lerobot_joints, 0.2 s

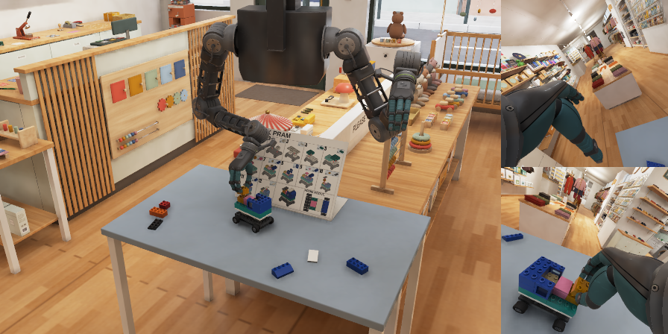R joints -17 22 -52 120 -45 -78 87, 310 -74 129, 21 8 -97, 89 -44 15, 26, tips 15 26 124, 24 67 125, 7 67 125, -10 43 56. L joints 2 26 36 135 44 -90 -4, 449 437 466, 34 -1 -94, -94 0 -34, 96, tips 15 12 123, 21 -106 124, 4 -106 125, -13 -107 122. Torso joints 523. Base. Camera 1817 449 959, -86 -28 -42, -30 95 -2
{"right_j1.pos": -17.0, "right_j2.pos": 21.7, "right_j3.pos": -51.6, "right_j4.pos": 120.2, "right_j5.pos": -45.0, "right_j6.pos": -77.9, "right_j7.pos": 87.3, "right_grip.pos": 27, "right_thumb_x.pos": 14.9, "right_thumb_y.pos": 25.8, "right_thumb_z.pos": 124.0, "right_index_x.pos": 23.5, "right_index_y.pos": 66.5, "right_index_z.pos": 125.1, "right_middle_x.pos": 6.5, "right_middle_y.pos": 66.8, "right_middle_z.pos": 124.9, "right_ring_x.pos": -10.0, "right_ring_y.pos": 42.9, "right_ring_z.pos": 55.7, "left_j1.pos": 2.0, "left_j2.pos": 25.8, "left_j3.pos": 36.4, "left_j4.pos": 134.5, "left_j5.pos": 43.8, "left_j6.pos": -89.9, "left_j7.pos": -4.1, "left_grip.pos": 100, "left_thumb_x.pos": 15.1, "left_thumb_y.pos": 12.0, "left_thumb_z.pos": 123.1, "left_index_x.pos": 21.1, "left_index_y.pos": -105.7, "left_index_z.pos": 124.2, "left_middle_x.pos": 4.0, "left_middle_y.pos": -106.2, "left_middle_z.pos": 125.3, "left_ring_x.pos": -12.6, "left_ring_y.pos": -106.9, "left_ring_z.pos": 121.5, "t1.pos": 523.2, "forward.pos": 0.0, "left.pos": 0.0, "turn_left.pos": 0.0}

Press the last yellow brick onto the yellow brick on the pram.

{"right_j1.pos": -17.3, "right_j2.pos": 21.6, "right_j3.pos": -51.7, "right_j4.pos": 119.3, "right_j5.pos": -45.6, "right_j6.pos": -77.2, "right_j7.pos": 88.5, "right_grip.pos": 11, "right_thumb_x.pos": 18.0, "right_thumb_y.pos": 52.2, "right_thumb_z.pos": 114.7, "right_index_x.pos": 21.8, "right_index_y.pos": 52.7, "right_index_z.pos": 121.0, "right_middle_x.pos": 5.4, "right_middle_y.pos": 54.2, "right_middle_z.pos": 120.3, "right_ring_x.pos": -10.0, "right_ring_y.pos": 42.9, "right_ring_z.pos": 55.6, "left_j1.pos": 2.0, "left_j2.pos": 25.8, "left_j3.pos": 36.4, "left_j4.pos": 134.5, "left_j5.pos": 43.8, "left_j6.pos": -89.9, "left_j7.pos": -4.0, "left_grip.pos": 100, "left_thumb_x.pos": 15.0, "left_thumb_y.pos": 12.0, "left_thumb_z.pos": 123.1, "left_index_x.pos": 21.1, "left_index_y.pos": -105.7, "left_index_z.pos": 124.2, "left_middle_x.pos": 4.0, "left_middle_y.pos": -106.2, "left_middle_z.pos": 125.3, "left_ring_x.pos": -12.6, "left_ring_y.pos": -106.9, "left_ring_z.pos": 121.5, "t1.pos": 523.2, "forward.pos": 0.0, "left.pos": 0.0, "turn_left.pos": 0.0}
